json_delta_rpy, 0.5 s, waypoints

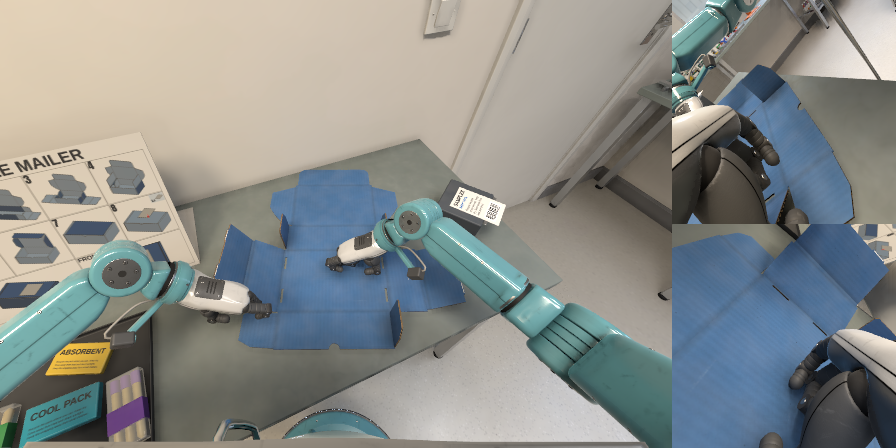R 452 -41 -1, 1 0 -100, 9 100 0, 30, tips 16 16 107, 16 78 107, 6 44 74. L 324 172 56, 1 -10 -100, -6 99 -10, 30, tips 16 -16 107, 16 -78 107, 6 -44 74. Base. Head 0 52. Camera 138 0 582, 62 0 -79, 0 -100 0

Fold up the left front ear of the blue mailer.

{"right": {"position": {"x": -0.8, "y": -1.2, "z": -16.0}, "rotation": {"roll": 0.2, "pitch": 0.5, "yaw": 0.4}, "grip": 0.33, "thumb": {"thumb_x": -3.1, "thumb_y": -1.4, "thumb_z": 1.0}, "index": {"index_x": -0.2, "index_y": 1.1, "index_z": 1.0}, "middle": {"middle_x": 0.0, "middle_y": 0.0, "middle_z": -0.3}}, "left": {"position": {"x": 4.5, "y": -1.7, "z": -58.7}, "rotation": {"roll": 0.1, "pitch": 0.1, "yaw": 0.0}, "thumb": {"thumb_x": -0.1, "thumb_y": 0.3, "thumb_z": 0.1}, "index": {"index_x": 0.0, "index_y": 0.0, "index_z": -0.1}, "middle": {"middle_x": 0.0, "middle_y": 0.1, "middle_z": 0.0}}, "base": {"forward": -0.1, "left": -0.1, "turn_left": 0.0}}
